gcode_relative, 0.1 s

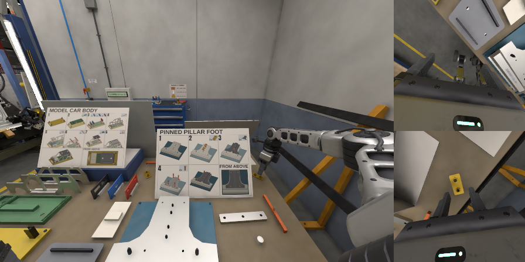R 399 -623 48, 11 3 -99, 22 -97 0, 44. L 370 200 168, 0 0 -100, 0 -100 0, 110. Base. Head -33 22. Camera 119 -50 477, 78 -50 -37, -54 -84 0

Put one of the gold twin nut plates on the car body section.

T1 G91 G1 X0.2 Y-0.1 Z-0.5 A-0.1 B-0.1 C0.0 S43.8
